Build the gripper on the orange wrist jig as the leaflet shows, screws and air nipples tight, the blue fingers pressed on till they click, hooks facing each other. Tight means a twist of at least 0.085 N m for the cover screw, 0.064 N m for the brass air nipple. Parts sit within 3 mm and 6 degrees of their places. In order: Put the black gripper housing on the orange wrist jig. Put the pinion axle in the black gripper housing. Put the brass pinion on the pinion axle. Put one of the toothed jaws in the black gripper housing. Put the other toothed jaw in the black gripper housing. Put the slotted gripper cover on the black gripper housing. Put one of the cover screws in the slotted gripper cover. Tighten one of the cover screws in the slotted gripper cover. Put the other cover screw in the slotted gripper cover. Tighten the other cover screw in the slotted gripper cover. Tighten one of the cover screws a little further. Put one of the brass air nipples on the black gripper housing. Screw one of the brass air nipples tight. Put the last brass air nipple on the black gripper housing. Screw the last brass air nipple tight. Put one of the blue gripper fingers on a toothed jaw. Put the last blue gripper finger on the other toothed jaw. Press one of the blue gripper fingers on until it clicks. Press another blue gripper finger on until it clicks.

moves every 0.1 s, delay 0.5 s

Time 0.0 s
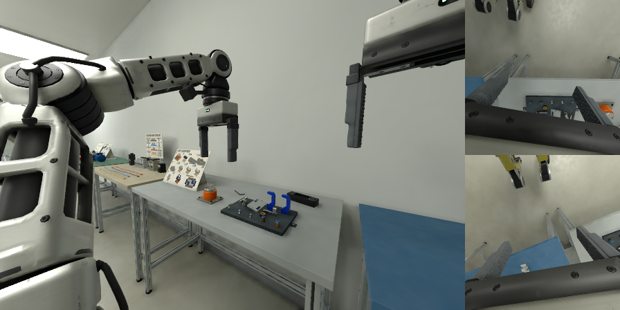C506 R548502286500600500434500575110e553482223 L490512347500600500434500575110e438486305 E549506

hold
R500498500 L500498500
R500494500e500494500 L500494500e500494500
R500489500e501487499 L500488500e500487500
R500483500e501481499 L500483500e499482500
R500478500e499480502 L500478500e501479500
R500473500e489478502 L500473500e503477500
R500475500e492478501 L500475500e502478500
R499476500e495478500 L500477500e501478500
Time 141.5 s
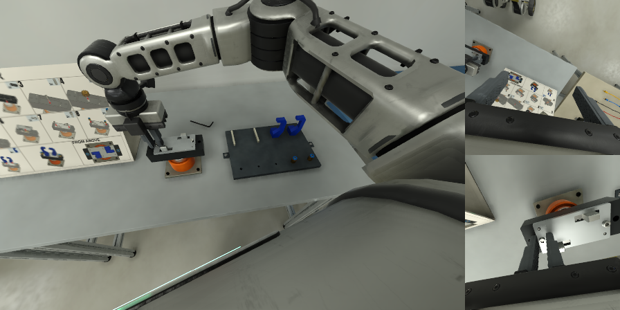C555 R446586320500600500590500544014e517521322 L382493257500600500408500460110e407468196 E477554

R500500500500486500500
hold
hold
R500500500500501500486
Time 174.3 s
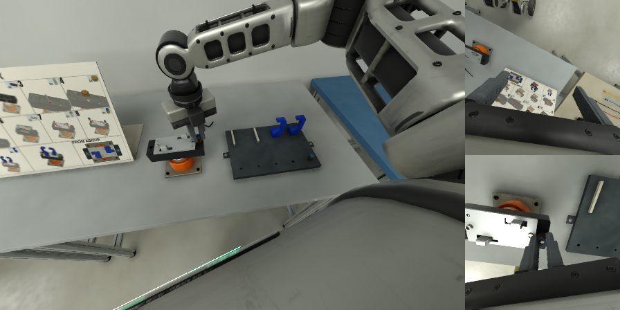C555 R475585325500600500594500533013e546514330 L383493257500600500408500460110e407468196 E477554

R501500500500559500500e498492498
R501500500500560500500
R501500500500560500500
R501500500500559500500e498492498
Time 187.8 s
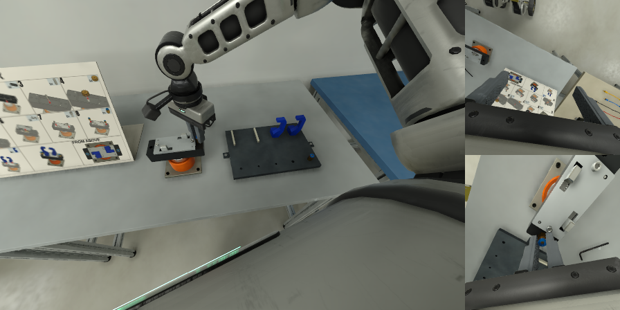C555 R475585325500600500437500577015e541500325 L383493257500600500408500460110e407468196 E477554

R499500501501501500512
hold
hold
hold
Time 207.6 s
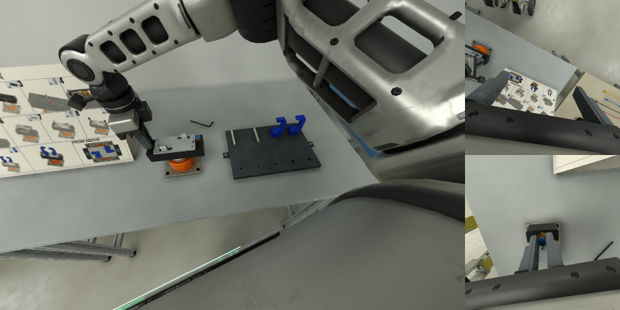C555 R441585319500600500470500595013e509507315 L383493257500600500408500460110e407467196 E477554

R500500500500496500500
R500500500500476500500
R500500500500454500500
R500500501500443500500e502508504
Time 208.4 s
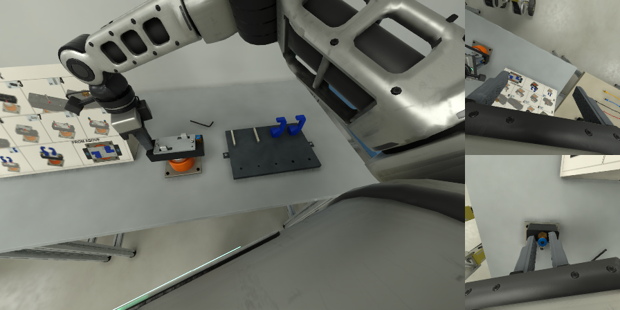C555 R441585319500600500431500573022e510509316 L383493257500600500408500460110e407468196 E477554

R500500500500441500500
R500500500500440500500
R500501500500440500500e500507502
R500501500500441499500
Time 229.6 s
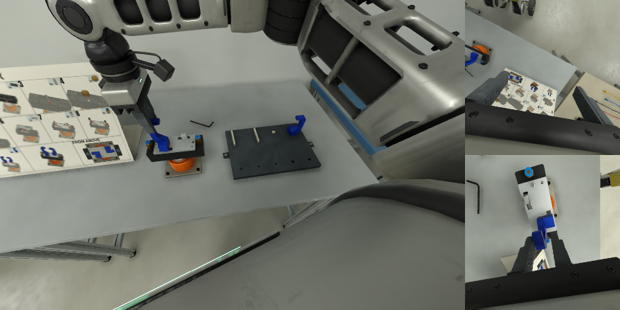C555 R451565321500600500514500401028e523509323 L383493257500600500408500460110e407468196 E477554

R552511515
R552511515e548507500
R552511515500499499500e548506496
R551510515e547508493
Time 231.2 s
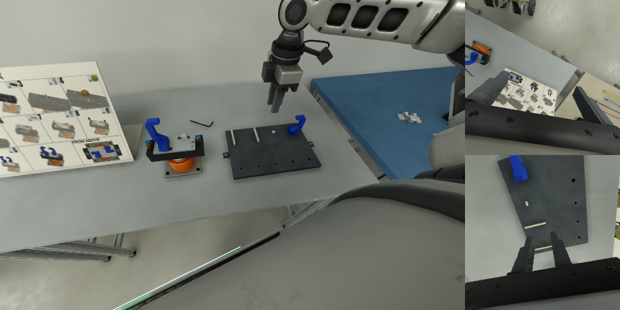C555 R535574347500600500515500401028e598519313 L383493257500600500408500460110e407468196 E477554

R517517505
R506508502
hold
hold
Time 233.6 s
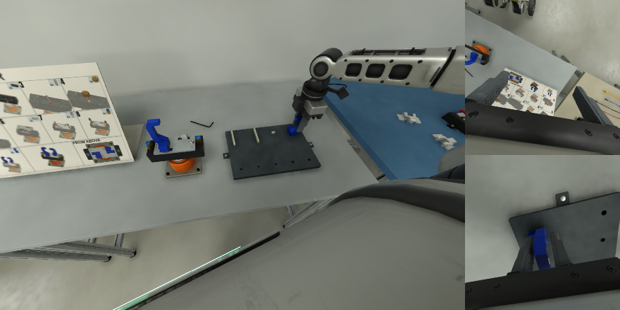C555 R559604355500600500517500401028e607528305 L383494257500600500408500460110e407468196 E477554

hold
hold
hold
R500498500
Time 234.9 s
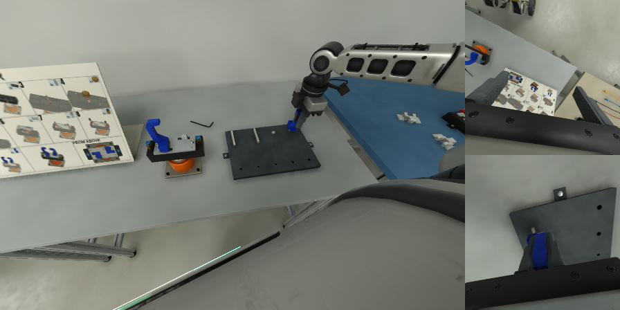C555 R552592353500600501516500401014e607526306 L383494257500600500408500460110e407468196 E477554

R451487484
R451487484500501500500e467489521
R450486484e463487520
R450486484e461488518
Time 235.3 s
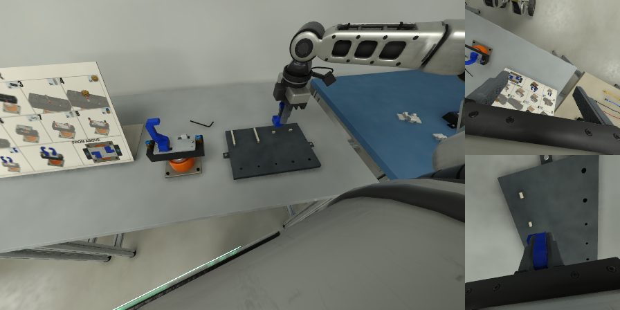C555 R535586347501600500516500401014e598522314 L383493257500600500408500460110e407468196 E477554

R451487484e459492516
R451487484e457490513
R451487484500501501500
R451486484
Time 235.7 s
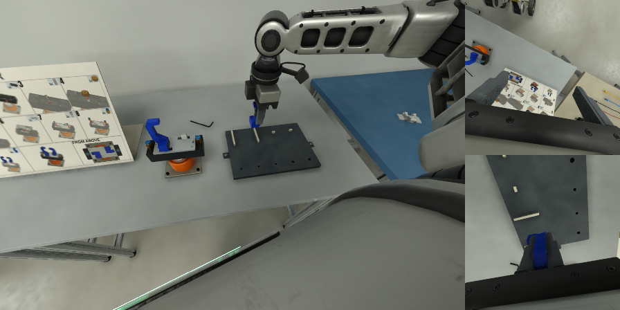C555 R514580340501600500516500401014e583518323 L383493257500600500408500460110e407468196 E477554

R451487484
R451492484
R452498485e452495498
R464508488
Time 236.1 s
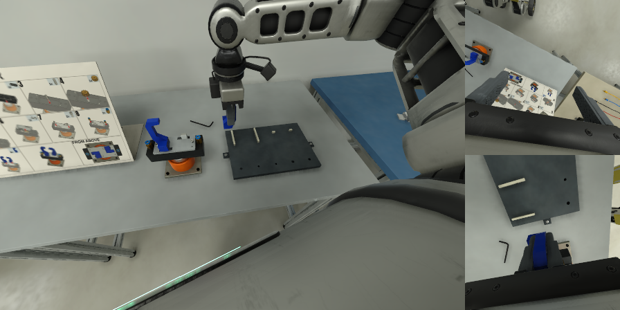C555 R493574332501600501515500401014e564514328 L383493257500600500408500460110e407468196 E477554

R479515493
R492512497
R498504500
hold
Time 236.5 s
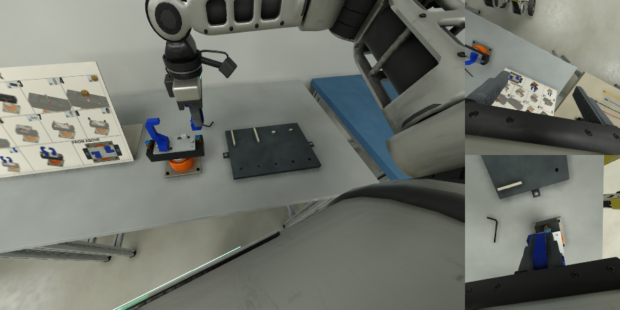C555 R472571325501600500515500401014e544512329 L383493257500600500408500460110e407468196 E477554

hold
hold
hold
R501500500
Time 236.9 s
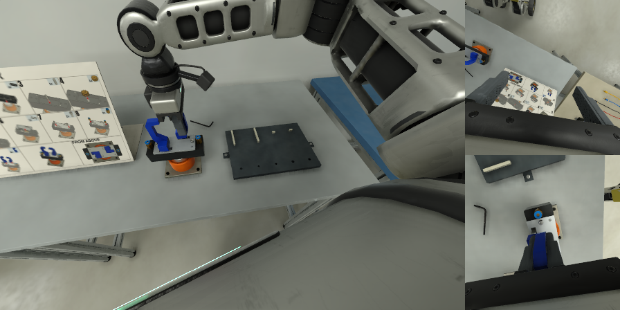C555 R467575323500600500515500401014e538513328 L383493257500600500408500460110e407468196 E477554

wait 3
R500505500
R500510500
R500512500
R500511500
R500510500
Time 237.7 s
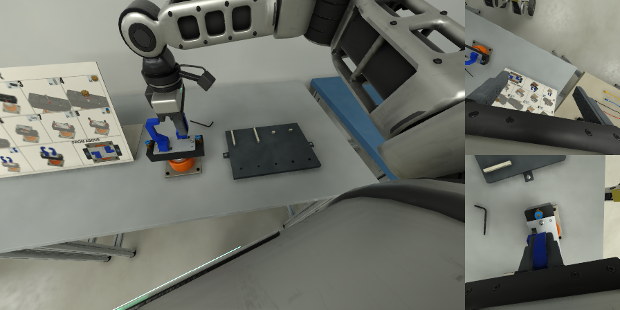C555 R467575324500600500515500401014e538513329 L383493257500600500408500460110e407468196 E477554

R500510500
R500510500
R500513500
R500513500
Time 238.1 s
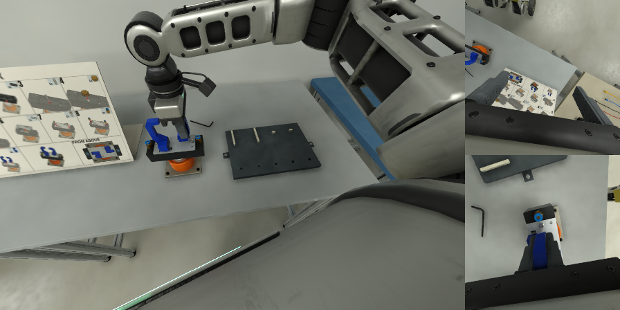C555 R467580324500600500515500401014e538516329 L383493257500600500408500460110e407468196 E477554

hold
hold
R501509501
R501505501
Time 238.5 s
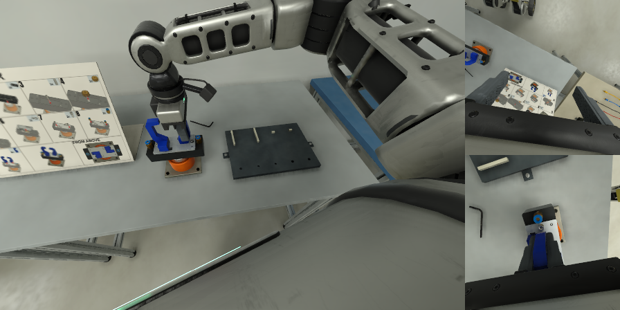C555 R467581324499600502515502401014e538517330 L383493257500600500408500460110e406468196 E477554

R500501501
R500498500
R500497500
hold
hold
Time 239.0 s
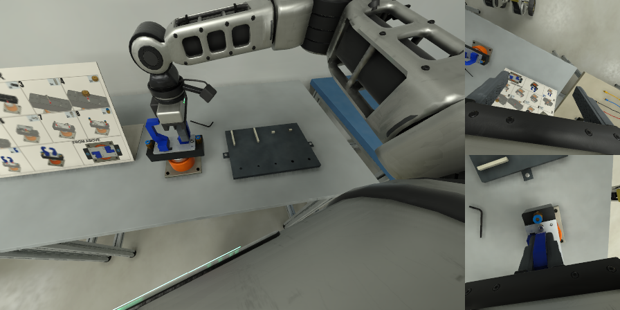C555 R467581324500600501515501401014e538517329 L382493257500600500408500460110e407468196 E477554

R500499499
R500501498
R500502499
R501503499
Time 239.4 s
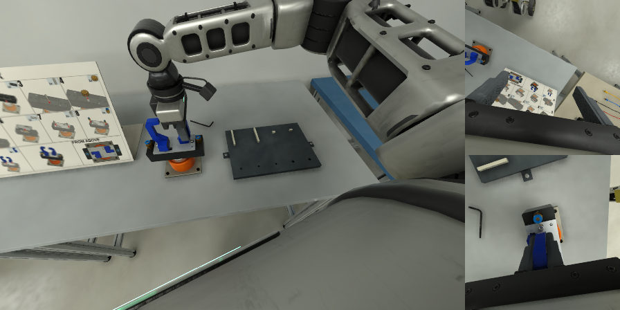C555 R467581323501600500515500401014e538517329 L383493257500600500408500460110e407468196 E477554

R501502500
hold
hold
R500502500499500499540
R500502500499500499540
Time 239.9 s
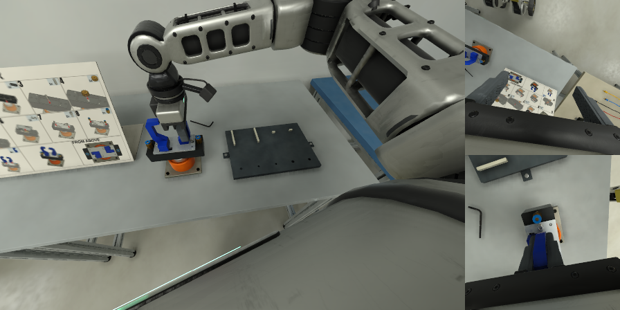C555 R467581323500600501515501401014e538517329 L383493257500600500408500460110e407468196 E477554

R501502500500500500540
R501503501500500500511
hold
hold
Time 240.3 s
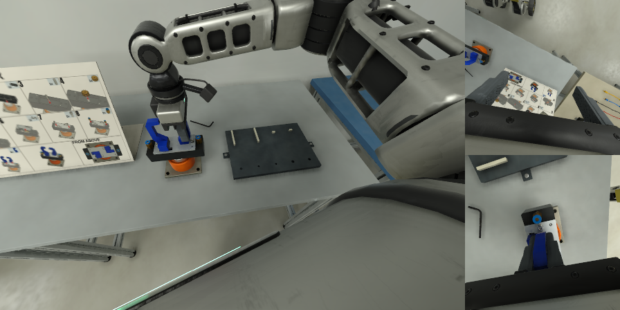C555 R467581323500600500515500401018e538517329 L383493257500600500408500460110e407468196 E477554

R500494500
R500479500e501487498
R500464501e502480497
R500457500e502478496
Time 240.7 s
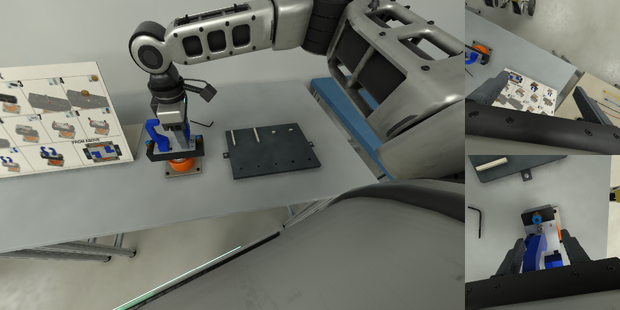C555 R467581323500600500515500401060e538517329 L383493257500600500408500460110e407468196 E477554

R496455494e497477494
R490455485
R482459474
R476466465
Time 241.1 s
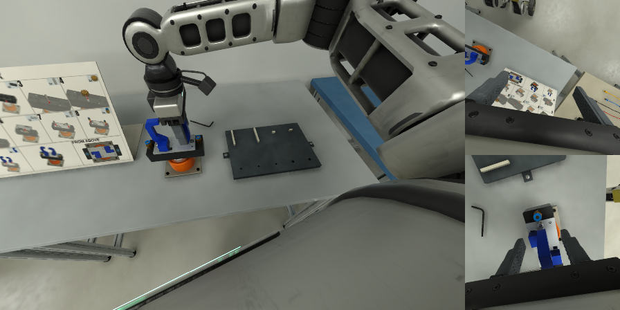C555 R467573323500600500515500401061e539513328 L383493257500600500408500460110e407468196 E477554

R477479465
R482495472
R489505483
R495505493
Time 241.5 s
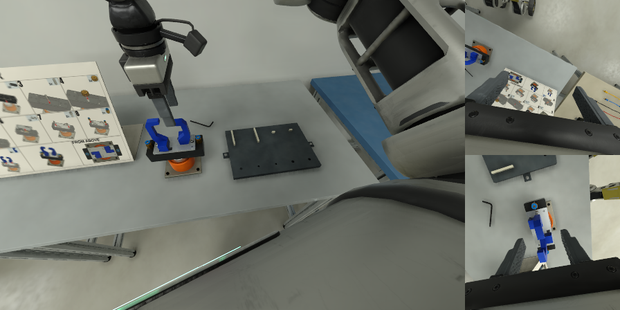C555 R462553315500600500515500401061e535503325 L383493257500600500408500460110e407468196 E477554

hold
R500500500
hold
R498503507500500500468
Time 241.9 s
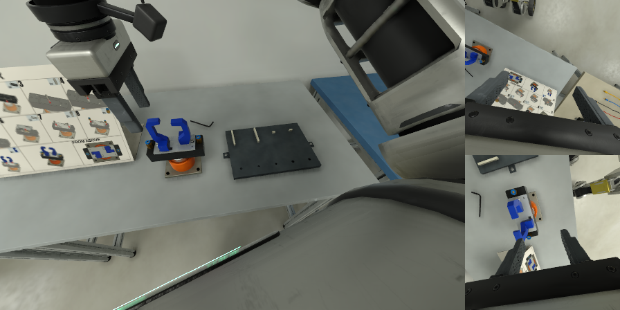C555 R455550305501600500515500401061e525500321 L383493257500600500408500460110e407468196 E477554

R494507519e498504501
R490515531e495508501
R487522537
R489528533
R494530520
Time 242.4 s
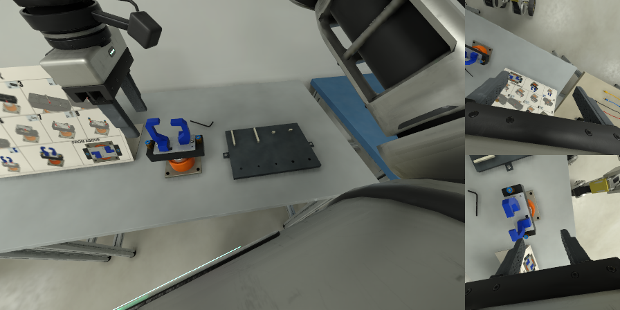C555 R454551307500600500515500401029e525501321 L383493257500600500408500460110e407468196 E477554

R498530508
R499528502
R500526500
R500526500e500510502
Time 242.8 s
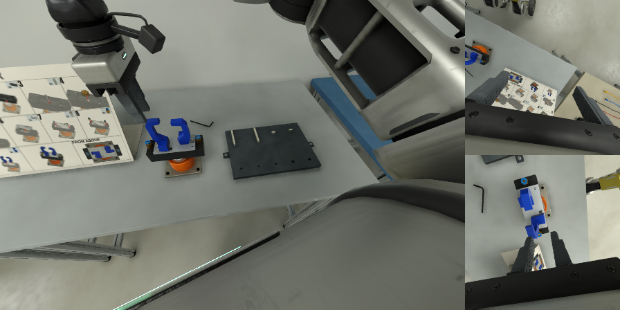C555 R450559319501600500515500401029e522506322 L383493257500600500408500460110e407468196 E477554

R500525500e499508501
R500522500
R500516500
hold
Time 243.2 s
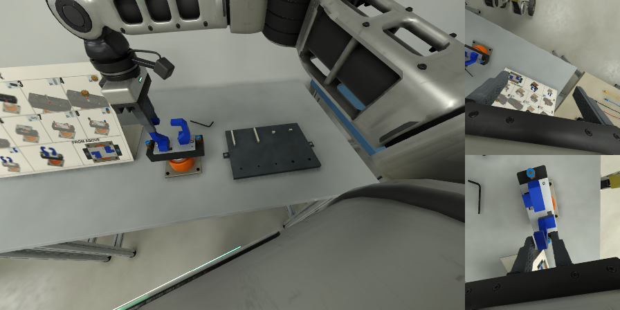C555 R450573321501600500515500401029e521513323 L383493257500600500408500460110e407468196 E477554

hold
hold
R500501500500501500472
hold
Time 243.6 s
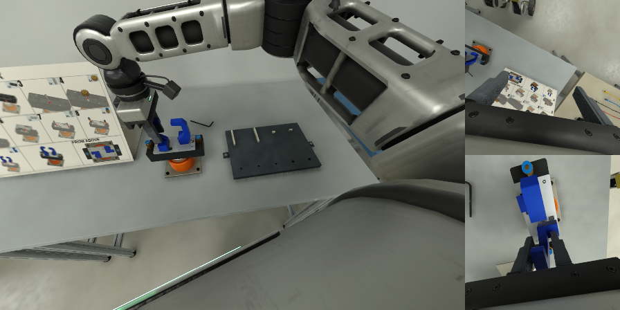C555 R450581322500600500515500401029e521517324 L383493257500600500408500460110e407467196 E477554

hold
R500501502
hold
R500500501
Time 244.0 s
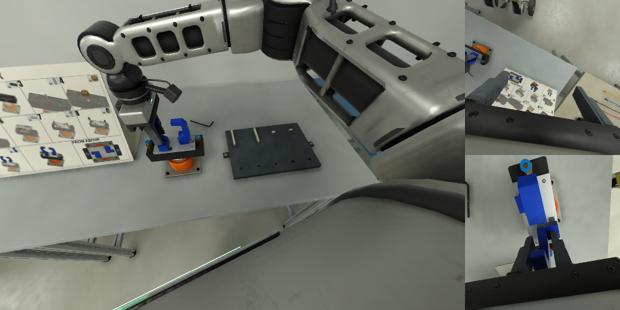C555 R449581321500600500514500401015e521517324 L383493257500600500408500460110e407467196 E477554

R500499500
hold
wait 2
R500499501
R500500502
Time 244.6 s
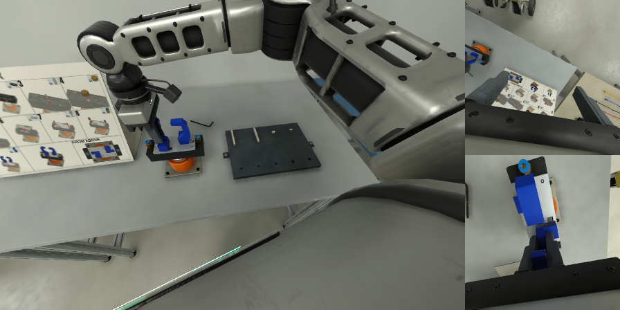C555 R450581321500600500514500401014e521517324 L383493257500600500408500460110e407467196 E477554

R500501502
R500502502
R500502502
R500502501
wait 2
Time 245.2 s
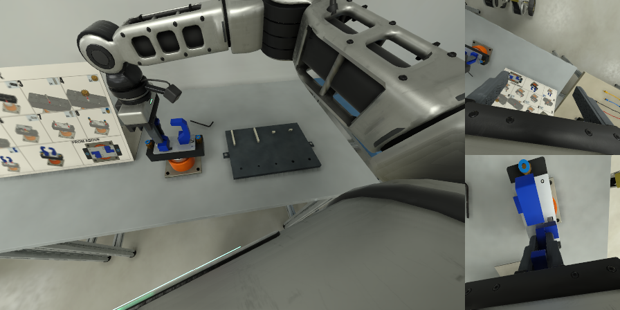C555 R449581321500600500514499401014e521517324 L383493257500600500408500460110e407468196 E477554

R500502501501500500514
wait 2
R500502500
R500495500
R500483500
R500472500
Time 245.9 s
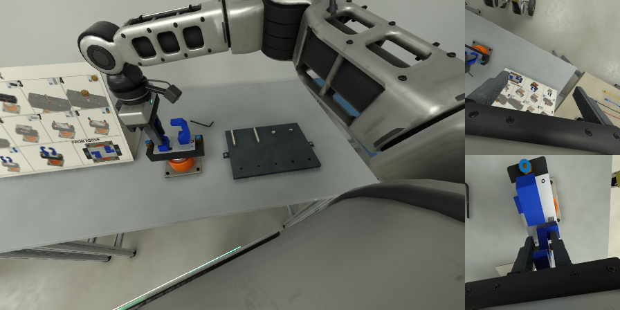C555 R449581321500600500514500401028e521517324 L383493257500600500408500460110e407468196 E477554

R500468500
R502466500
R505466500e506482498
R517471502e517482502
R536482503e536489509
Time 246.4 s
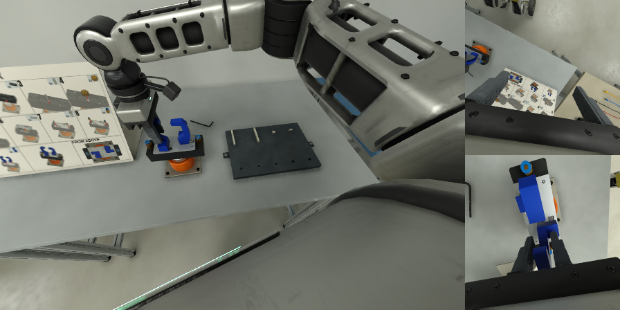C555 R450574321500600500514500401028e521514324 L383493257500600500408500460110e407467196 E477554

R542499504e542497511
R534516503
R519526501
R507528500
